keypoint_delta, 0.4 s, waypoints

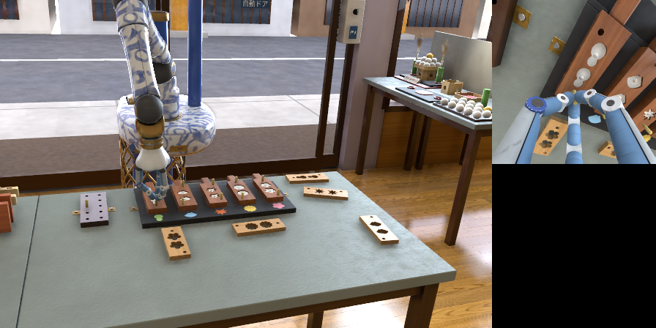R -222 600 1225, 4 100 5, 95 -6 31, 2, tips 0 -8 145, 8 4 146, -8 5 146. Base. Camera 664, 2 37 93, 100 -5 0

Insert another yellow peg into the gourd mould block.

R500507499504499501495500499t500512493i482491488m518492488 B500500500
